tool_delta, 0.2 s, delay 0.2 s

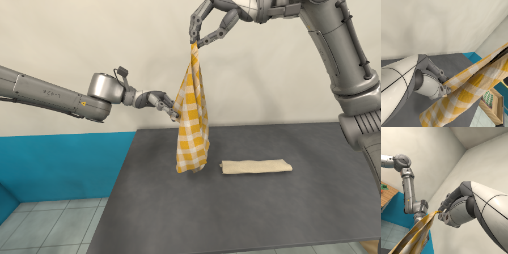R 20 24 453, -64 76 11, -75 -65 13, 0, tips 18 46 133, 25 61 135, 6 62 135, -11 56 131. L -49 241 467, 78 47 -42, -42 -10 -90, 0, tips 17 -44 135, 28 -54 136, 5 -56 136, -11 -51 131. Base. Head -5 32. Camera 1409, 0 53 85, 100 0 0

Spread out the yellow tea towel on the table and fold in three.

R498497502501499501500t502524489i497484494m500493497r500500500 L497506490507491499500t504469485i493516493m500510494r500499500 B500500500 E500500
